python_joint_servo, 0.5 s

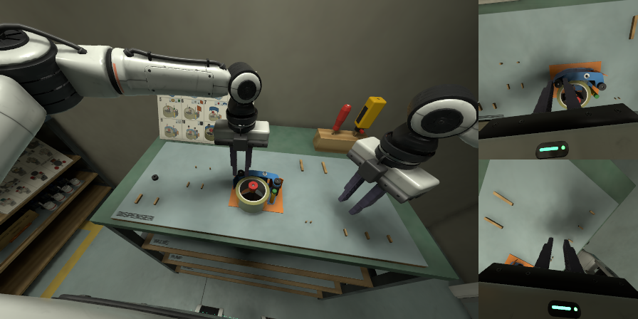R joints 94 58 -89 118 95 -93 125, 394 -246 93, 0 0 -100, -91 -42 0, 27. L joints 105 18 -105 90 105 -81 72, 467 47 92, 0 0 -100, 6 -100 0, 25. Torso joints 345. Base. Head 8 45. Camera 150 10 466, 70 9 -71, 13 -99 0
right.servo_j([1.647, 1.021, -1.551, 2.066, 1.650, -1.629, 2.188])
right.gripper.move(0.027)
left.servo_j([1.840, 0.306, -1.826, 1.562, 1.830, -1.410, 1.258])
left.gripper.move(0.025)
torso.move(0.345)
base.move(0.000, 0.000, 0.000)
head.move(0.131, 0.793)

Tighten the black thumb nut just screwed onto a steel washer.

right.servo_j([1.646, 1.021, -1.552, 2.066, 1.649, -1.628, 2.188])
left.servo_j([1.906, 0.293, -1.914, 1.564, 1.906, -1.341, 2.273])
left.gripper.move(0.009)
